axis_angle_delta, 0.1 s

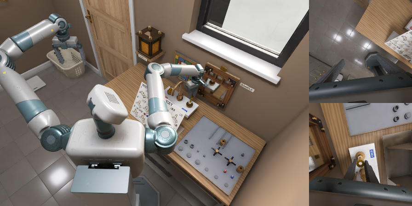R 634 -480 184, 0 0 -100, -47 88 0, 30. L 606 323 514, 0 0 -100, 0 -100 0, 128. Base. Camera -328 -185 1279, 63 -1 -78, 2 -100 2

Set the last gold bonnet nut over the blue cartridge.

right position: 0.1 0.0 -1.0; rotation: 0.02 -0.79 0.61 0.3; gripper: 0.0
left position: 0.0 0.0 0.0; rotation: 0.57 -0.78 -0.28 0.1
base: 0.0 0.0 0.0
